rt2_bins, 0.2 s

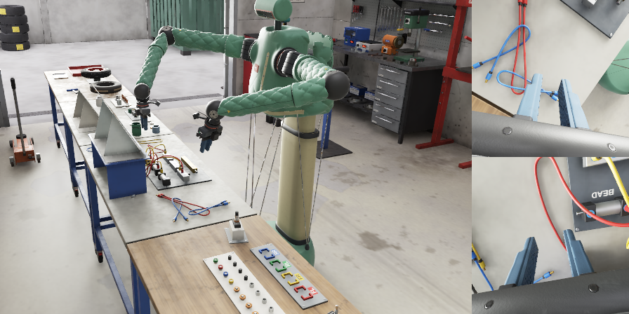R 751 -253 999, -2 0 -100, -5 100 0, 34. L 657 417 1095, 12 -31 -94, -93 -36 0, 22. Base. Camera 1396 2230 1866, -41 -83 -38, -90 43 2

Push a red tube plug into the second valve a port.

0 140 124 103 128 122 155 177 128 128 128 128 128 128 205 128 128 128
